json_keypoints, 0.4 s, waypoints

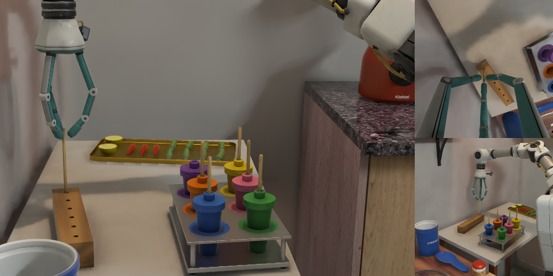R 658 -423 962, 1 5 -100, -47 88 4, 13, tips 0 -13 199, 11 7 199, -11 7 199. Camera 657 807 1301, -20 -94 -28, -98 21 1
{"arm": {"points": [656.5, -428.9, 1082.1, 665.3, -437.5, 961.6, 649.7, -408.4, 962.9], "thumb": [0.0, -13.1, 199.2], "index": [10.9, 6.7, 199.4], "middle": [-11.0, 6.7, 199.3]}}

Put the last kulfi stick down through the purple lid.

{"arm": {"points": [656.1, -427.8, 1075.2, 664.5, -434.6, 954.9, 651.2, -409.6, 955.9], "thumb": [0.0, -12.6, 199.6], "index": [10.8, 5.8, 199.3], "middle": [-10.4, 6.5, 199.1]}}
